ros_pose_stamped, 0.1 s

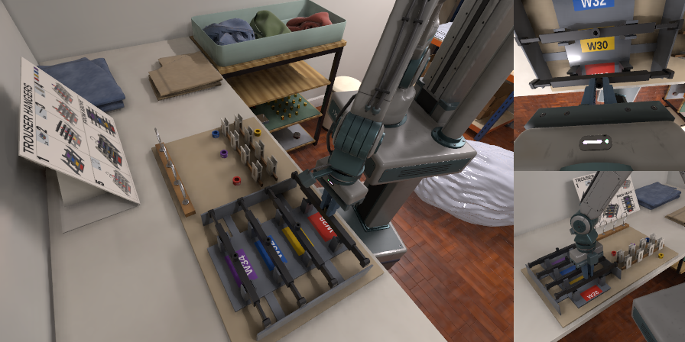R 347 308 112, 0 0 -100, 29 -96 0, 12. Base. Camera 602 630 647, -16 -64 -75, -98 20 4
pose: {position: {x: 0.3470, y: 0.3075, z: 0.1123}, orientation: {x: 0.989, y: 0.147, z: -0.001, w: 0.000}}
gripper: {position: 0.0124}
base: {forward: 0.0000, left: 0.0000, turn_left: 0.000}

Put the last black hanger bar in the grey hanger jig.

pose: {position: {x: 0.3470, y: 0.3071, z: 0.1120}, orientation: {x: 0.989, y: 0.149, z: -0.001, w: 0.000}}
gripper: {position: 0.0004}
base: {forward: 0.0001, left: 0.0000, turn_left: 0.000}
